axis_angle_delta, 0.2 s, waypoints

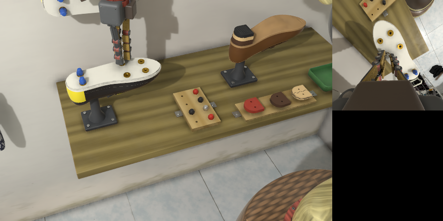R 676 144 195, 1 0 -100, -75 66 -1, 14. Camera -60 391 787, 61 -32 -72, -45 -89 1

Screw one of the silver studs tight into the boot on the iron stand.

position: 0.0 0.0 0.0; rotation: 0.08 0.24 -0.97 0.3; gripper: 2.9
